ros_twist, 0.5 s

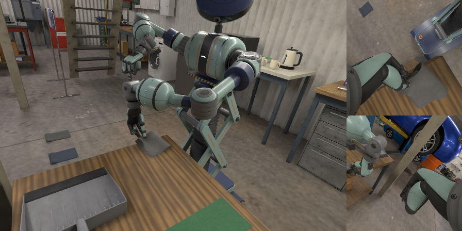R 450 -171 1060, 17 4 -98, 95 25 18, 0, tips 21 44 80, 17 48 125, 6 44 74, -10 40 66. L 511 101 881, -4 74 -67, -5 67 74, 2, tips 15 -34 125, 25 -51 126, 7 -52 127, -10 -40 66. Camera 849 758 1379, -53 -71 -46, -82 56 9

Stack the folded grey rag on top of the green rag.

right_twist: {linear: {x: 0.000, y: 0.000, z: 0.000}, angular: {x: 0.00, y: 0.00, z: 0.00}}
right_gripper: {position: 0.000}
right_thumb: {thumb_x: 0.000, thumb_y: 0.000, thumb_z: 0.000}
right_index: {index_x: 0.000, index_y: 0.000, index_z: 0.000}
right_middle: {middle_x: 0.000, middle_y: 0.000, middle_z: 0.000}
right_ring: {ring_x: 0.000, ring_y: 0.000, ring_z: 0.000}
left_twist: {linear: {x: 0.000, y: 0.002, z: 0.042}, angular: {x: 0.06, y: 0.01, z: 0.01}}
left_gripper: {position: 0.000}
left_thumb: {thumb_x: 0.001, thumb_y: -0.018, thumb_z: -0.007}
left_index: {index_x: -0.003, index_y: 0.008, index_z: -0.003}
left_middle: {middle_x: 0.000, middle_y: 0.008, middle_z: -0.004}
left_ring: {ring_x: 0.000, ring_y: 0.001, ring_z: -0.010}
